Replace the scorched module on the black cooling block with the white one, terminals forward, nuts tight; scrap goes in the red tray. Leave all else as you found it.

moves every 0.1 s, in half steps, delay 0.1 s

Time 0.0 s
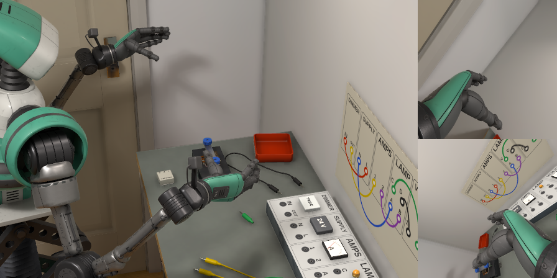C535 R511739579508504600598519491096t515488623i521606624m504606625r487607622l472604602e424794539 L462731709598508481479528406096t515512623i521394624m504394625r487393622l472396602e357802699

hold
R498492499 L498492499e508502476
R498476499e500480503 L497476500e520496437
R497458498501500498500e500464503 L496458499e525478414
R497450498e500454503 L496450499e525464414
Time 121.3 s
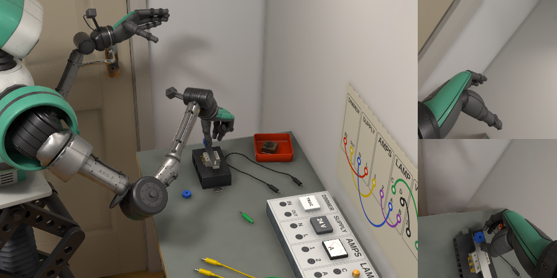C535 R500784667499600500552501585026t513525624i523566625m506566625r490540566l479539560e459764572 L462716709598508480479528406096t515512623i521394624m504394625r487393622l472396602e366788668

R460500523
R461500498t507508499
R469500469t505508499
R496500462t501502500
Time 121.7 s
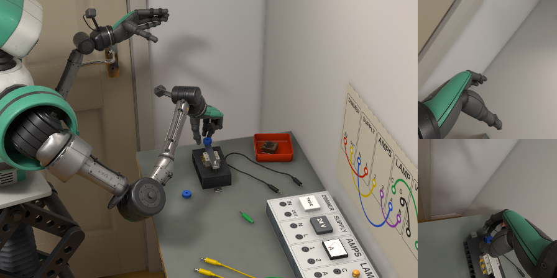C535 R492784668500600500552500585026t516526624i524567625m506567625r490540566l479539560e458765573 L462716709598508480479527406096t515512623i521394624m504394625r487393622l472396602e366788668

R525500471
R539502472t498499500
R539502475t499499500m499490497
R538502499m500491497
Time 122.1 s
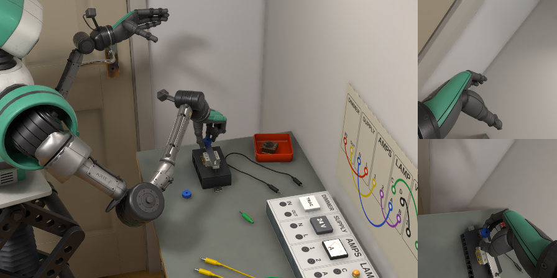C535 R496783663500600500552500586029t515527624i525573626m506570626r490540566l479539560e457765567 L462716709598508481479527406096t515512623i521394624m504394625r487393622l472396602e366788668

R531502529i499492499m500498499
R502500537m500502501
R477498527i500499500
R463498525i500501500
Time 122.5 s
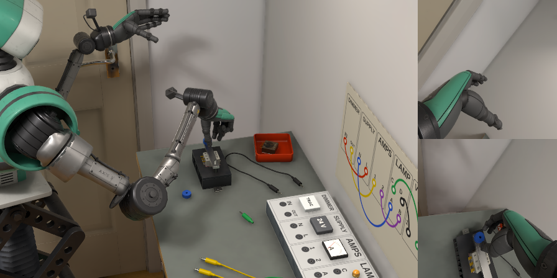C535 R500784667499600500552501585026t513525624i524566625m506566625r490540566l479539560e459764572 L462716709598508480479528406096t515512623i521394624m504394625r487393622l472396602e366788668

R460500523
R461500498t506508499
R470500470t504508499
R498500463t501502500
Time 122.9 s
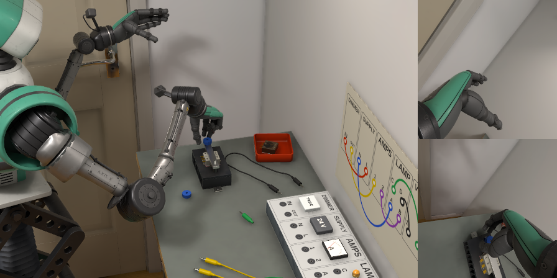C535 R492784668500600500552500585026t515526624i524567625m506567625r490540566l479539560e457765573 L462716709598508480479527406096t515512623i521394624m504394625r487393622l472396602e366788668

R525498471t499499500
R539500472m500495499
R539502475m499491498
R538502499m499492498
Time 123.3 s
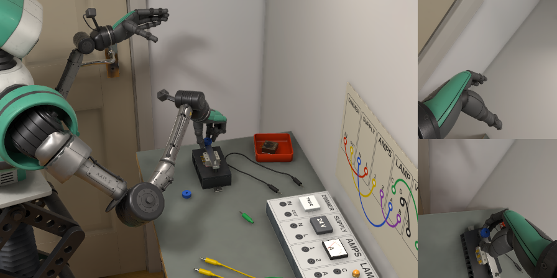C535 R496783663500600500552500585030t515527624i525573626m507570626r490540566l479539560e457765567 L462716709598508481479527406096t515512623i521394624m504394625r487393622l472396602e366788668

R531502529i498492499m500498499
R502500537i499497499m500501500
R475500529i500499500
R462498524i501501501e498502509
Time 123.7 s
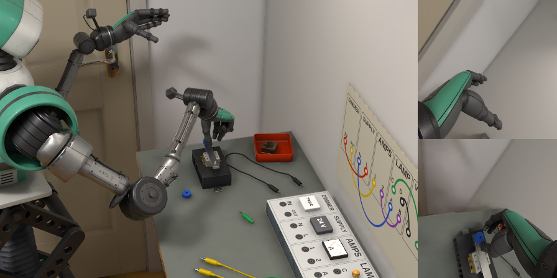C535 R500784667499600500552501585026t512525624i523566625m506566625r490540566l479539560e459764572 L462716709598508480479528406096t515512623i521394624m504394625r487393622l472396602e366788668

R459498521t505503500
R462498497t507508500
R471502468
R499500462t500501500
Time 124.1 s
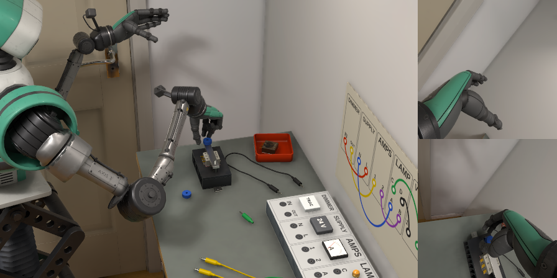C535 R492784668500600500552500585025t516527624i524567626m506567625r490540566l479539560e458765572 L462716709598508480479527406096t515512623i521394624m504394625r487393622l472396602e366788668

R525500471
R539502472
R541502473m499491498
R541502499i498496499m500491498
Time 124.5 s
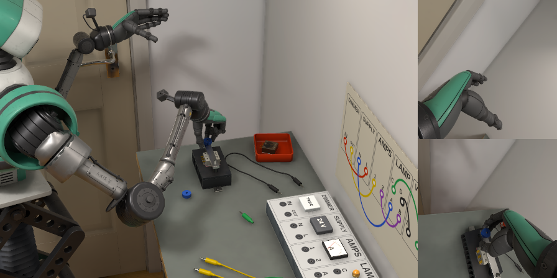C535 R495784663499600500551500586030t515527624i526572627m506571626r490540566l479539560e458765567 L461716709598508481479527406096t515512623i521394624m504394625r487393622l472396602e366788668

R535502527i497492498m500497499
R506500535m500501500
R477500527i500499500
R462498524i500501500
